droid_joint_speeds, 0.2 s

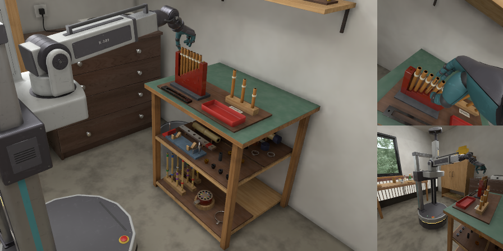R joints -4 95 98 6 -50 8, 760 89 274, 13 19 -97, 99 -4 13, 42, tips 15 19 122, 24 76 123, 6 76 123, -9 31 78, -19 32 71. Torso joints 640. Base. Camera -367 -1175 828, 58 63 -52, 75 -67 4

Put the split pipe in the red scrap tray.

[0.08, 0.04, 0.226, 0.16, -0.50, -0.01, 0.54, 0.000, 0.000, 0.000, 0.000, 0.000, 0.000, 0.000, 0.000, 0.000, 0.000, 0.000, 0.000, 0.000, 0.000, 0.000, 0.000, 0.000, 0.000, 0.00]
